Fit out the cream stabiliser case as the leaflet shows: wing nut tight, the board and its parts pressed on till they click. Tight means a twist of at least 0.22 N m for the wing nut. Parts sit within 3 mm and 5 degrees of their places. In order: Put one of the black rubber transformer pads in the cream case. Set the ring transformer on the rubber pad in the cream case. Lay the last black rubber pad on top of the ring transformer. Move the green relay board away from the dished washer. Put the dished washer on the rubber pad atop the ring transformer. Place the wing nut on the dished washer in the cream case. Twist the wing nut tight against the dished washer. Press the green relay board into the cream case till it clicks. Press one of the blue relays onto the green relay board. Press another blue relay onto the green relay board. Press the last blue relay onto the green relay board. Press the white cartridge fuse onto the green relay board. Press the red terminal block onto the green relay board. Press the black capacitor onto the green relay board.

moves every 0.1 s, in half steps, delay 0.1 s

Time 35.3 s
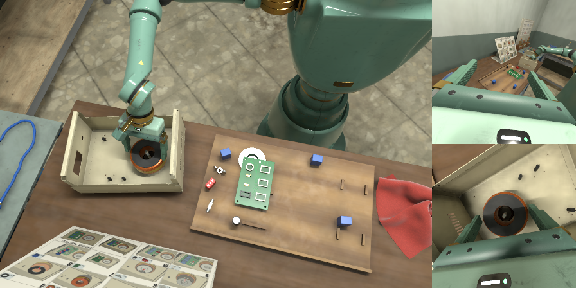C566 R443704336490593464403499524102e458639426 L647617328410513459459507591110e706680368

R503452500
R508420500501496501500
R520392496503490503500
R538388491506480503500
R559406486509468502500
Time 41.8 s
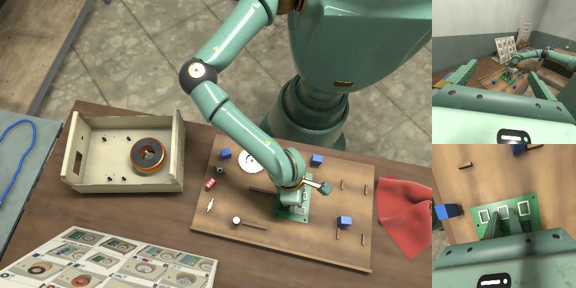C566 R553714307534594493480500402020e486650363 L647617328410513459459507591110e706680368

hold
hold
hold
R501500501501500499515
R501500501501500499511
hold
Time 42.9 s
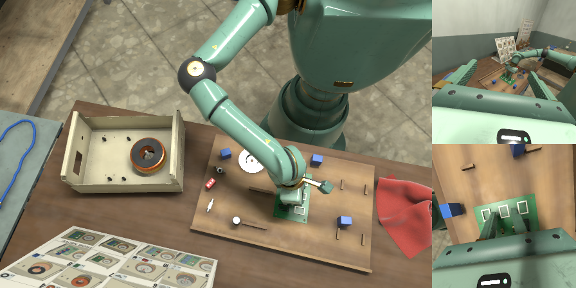C566 R553709307534594493479500402031e485649363 L647617328410513459459507591110e706680368

R443468545491536492540
R418478566489550485540
R402484579489558479540
R397486585487560475522
R410488575489552476500
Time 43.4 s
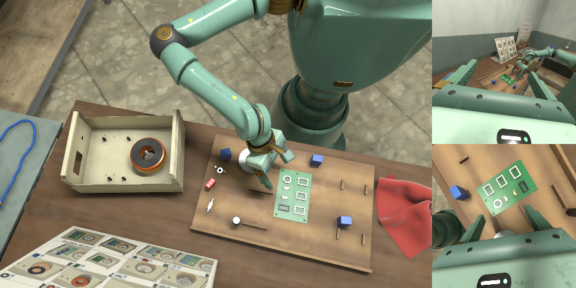C566 R534702322537588470443496418093e467646387 L647617328410513459459507591110e706680368

R432490557492540479500
R458494535496526486500
R481498515 L501500499
hold
hold
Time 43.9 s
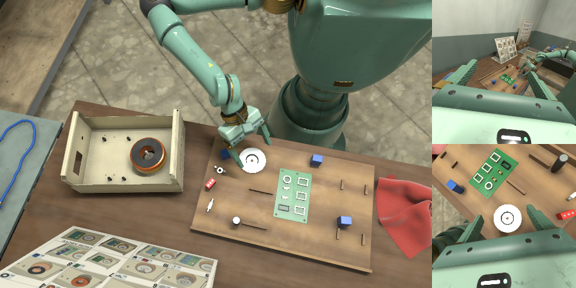C566 R521701333538581455424500436093e458642415 L647617328410513459459507591110e706680368

hold
R500520500
R500542500
R500554500499500501500
R500552500
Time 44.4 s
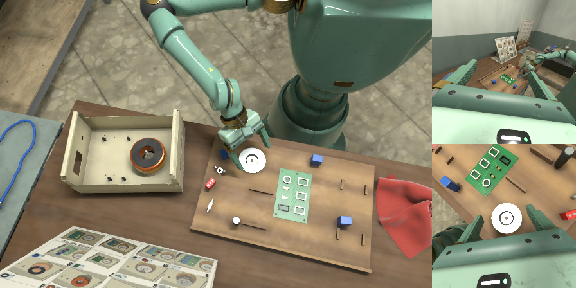C566 R521706333538581456424500435093e459643414 L647617328410513459459507591110e706680368

R500540500
R500528500
R501514501
hold
hold
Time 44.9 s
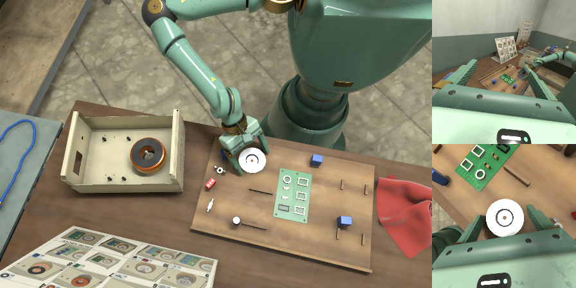C566 R522714333538581455424500435093e459646411 L647617328410513459459507591110e706680368

R499500501500500500494
hold
R500500500500500500494
R500498500
R500498500500500500494
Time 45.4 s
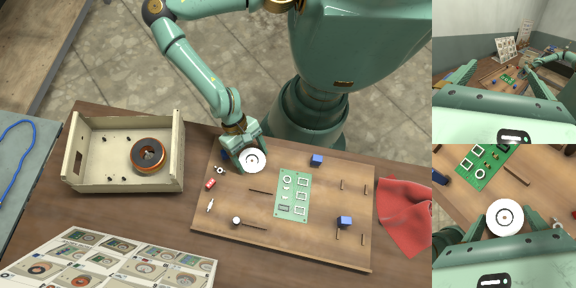C566 R522714333538581455424500435081e459646411 L647617328410513459459507591110e706680368

hold
R500498500500500500494
hold
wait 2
R500474503
R497444503
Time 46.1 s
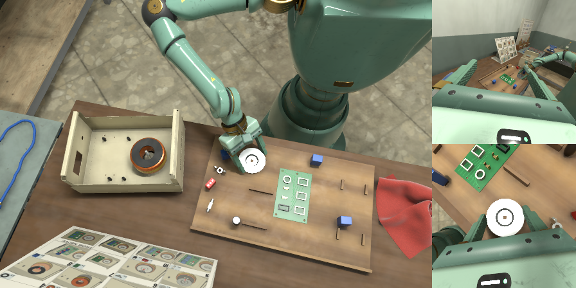C566 R521714333538581455424500435076e459646411 L647617328410513459459507591110e706680368

R485418502500504500500
R467406500500508500500
R439408502503514500500
R412416504504520501500
R397424504504526501500e500478559
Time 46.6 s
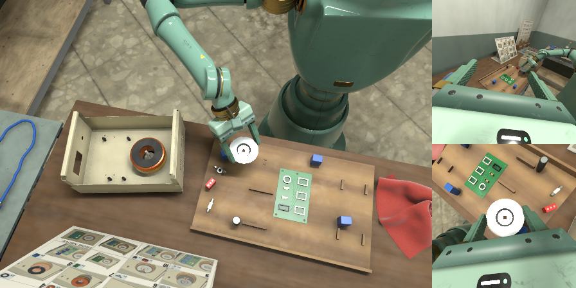C566 R515695333535581454420500440076e458639420 L647617328410513459459507591110e706680368

R390428503503528503500e500488554
R384436503501530501500
R381442503501530501500
R374460505501532501500
R371474502499532501500
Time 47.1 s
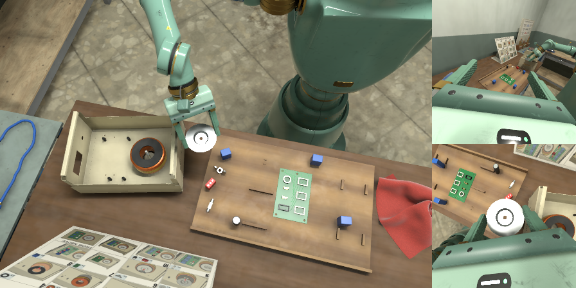C566 R483676334521583448407501464076e459635433 L647617328410513459459507591110e706680368

R368494502497534500500
R373512504497534500500
R388534504497530500500e502504510
R411554503497522500500e500510503
R434580502497518500500
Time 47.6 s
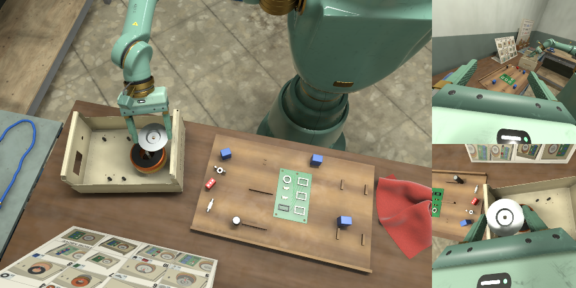C566 R452679335507582443401501490076e460634438 L647617328410513459459507591110e706680368

R450596501497514500500
R470588503499508501500
R487568502
R499536501
hold
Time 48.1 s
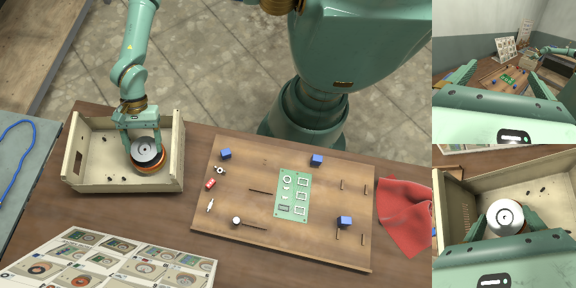C566 R443699335502581442400501498076e459636436 L647617328410513459459507591110e706680368

hold
hold
R500500500
hold
hold
R501500501
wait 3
R500506500499502501500
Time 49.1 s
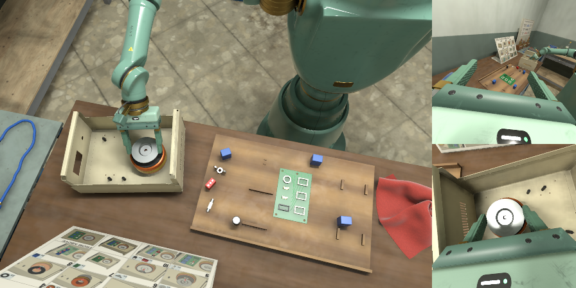C566 R443700335502581442400501498076e459636435 L647617328410513459459507591110e706680368

R500512497500502503500
R500516497
R500514500
hold
R501502501
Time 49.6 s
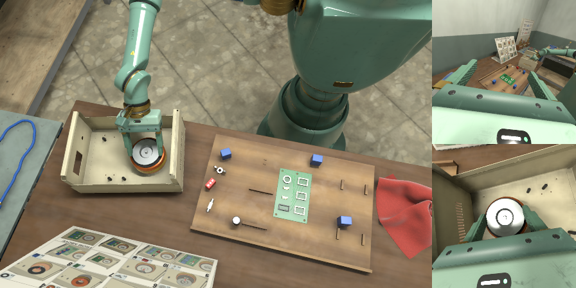C566 R443703335500581442400499499076e459636434 L647617328410513459459507591110e706680368

hold
hold
R499500501500500500514
R499500501500500500512
hold
hold
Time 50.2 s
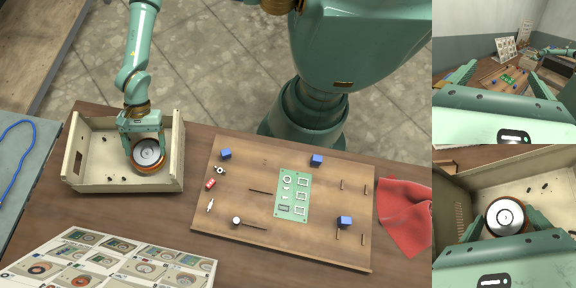C566 R443703335500581442400499498088e459636434 L647617328410513459459507591110e706680368

R500494500
R503472500
R504444498500502500500
R513412498503504500500
R525394496508506497500
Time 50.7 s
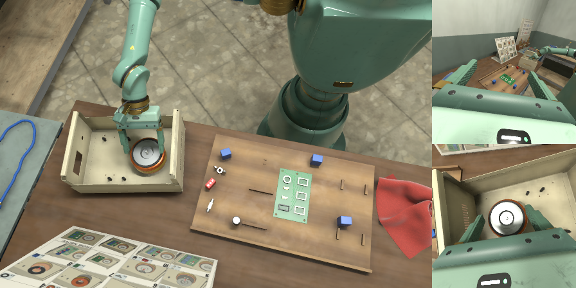C566 R443698335500581442400499499088e459635435 L647617328410513459459507591110e706680368

R545402492515510492500
R565420488522514490494
R590448484531520490500
R609472480538524488494
R622494478540528488500
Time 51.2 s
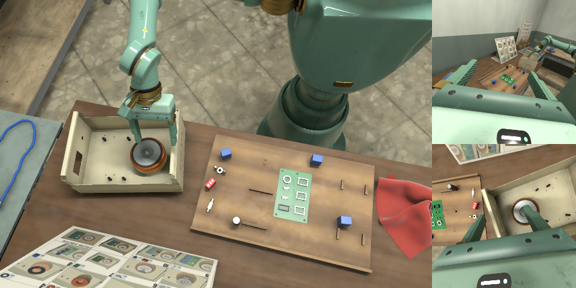C566 R460675332499591458401505513076e458635429 L647617328410513459459507591110e706680368

R622512478542530489494e506516376
R611536482538528494500
R595556484532524497494
R577584489527518497500
R560594490521516498494
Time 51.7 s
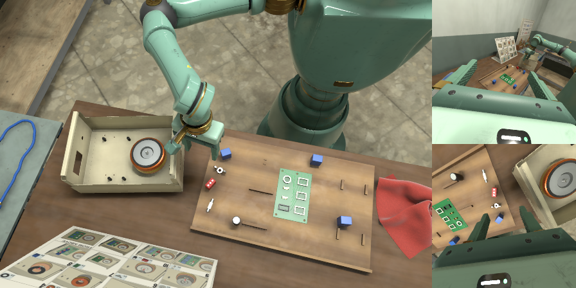C566 R488684327499599489408503538064e461639401 L647617328410513459459507591110e706680368

R544584494515512498500
R531560496510508498495
R517530499
hold
R500500500
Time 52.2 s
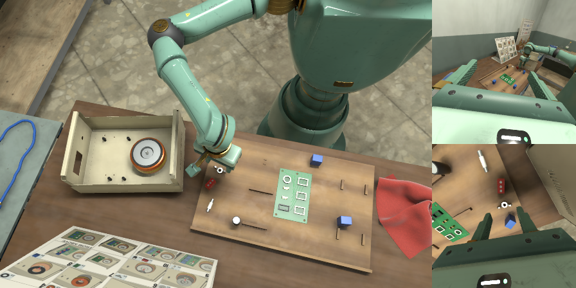C566 R496700326500600500411500545053e465646391 L647617328410513459459507591110e706680368

hold
R499502501
R502520504
R502540507500498500500
R500552506
R499550501
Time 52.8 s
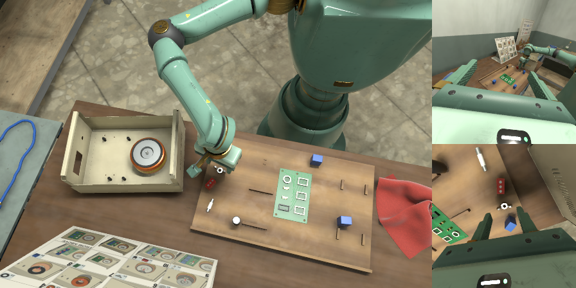C566 R497704326500600500411500545053e465648391 L647617328410513459459507591110e706680368

R500540500
R501528501
R501514501
hold
hold
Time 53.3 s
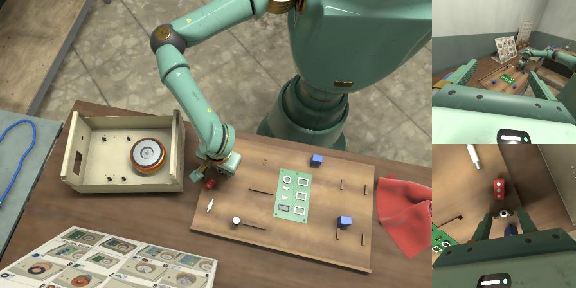C566 R497714326500600500410500544053e465651391 L647617328410513459459507591110e706680368

R499498501500500500470
hold
hold
hold
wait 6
R501472501
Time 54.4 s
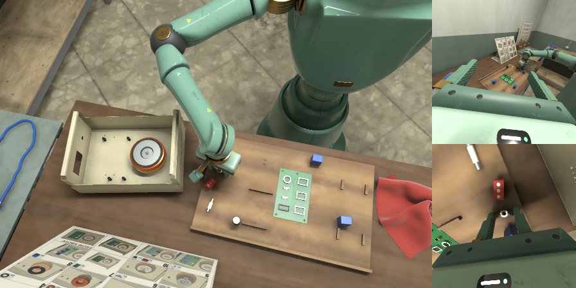C566 R496713326500600500410500544040e465651391 L647617328410513459459507591110e706680368

R497442503
R482414505500496500500
R464400508501490501500
R448392510501486501500
R437394513503484500500
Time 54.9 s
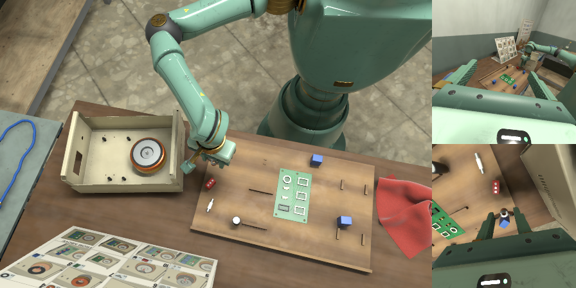C566 R492695327500600499408500540040e463645393 L647617328410513459459507591110e706680368

R423400517501482499500
R412414520501478501500
R396444522500474503500
R387476524501470501500
R388512523501472501500
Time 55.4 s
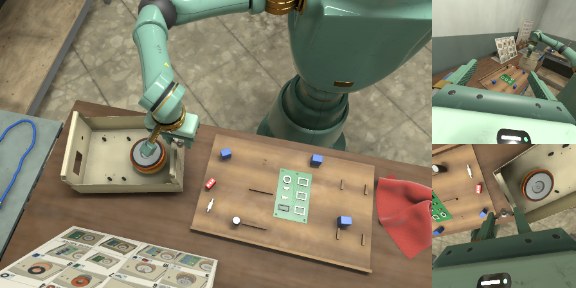C566 R469674332500600500402500522040e461636401 L647617328410513459459507591110e706680368

R398538521501474501500
R412564517499478501500
R427580515499480501500
R447572511499486501500
R466554507499492501500
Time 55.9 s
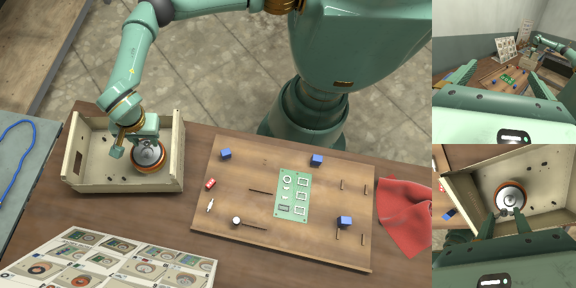C566 R446688337500600501400500501040e459638407 L647617328410513459459507591110e706680368

R486528504
R496510502
hold
hold
R501516501
R501530501497500500500
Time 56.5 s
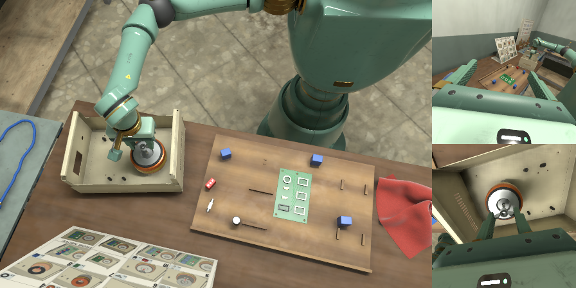C566 R443693337500600500400500499040e459639408 L647617328410513459459507591110e706680368

R500532500
R500526500
R500522500
R501518501
hold
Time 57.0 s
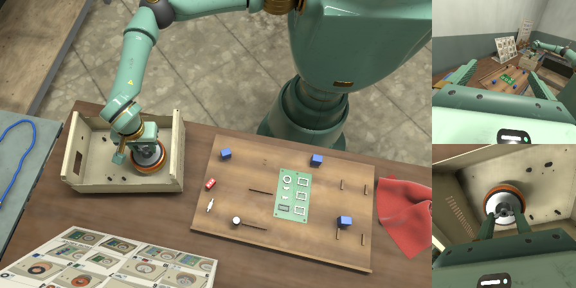C566 R443700337499600499400499499040e459641408 L647617328410513459459507591110e706680368

R500502500
hold
hold
R500500500500536500504
R500500500500572500500
R500500500500598500500
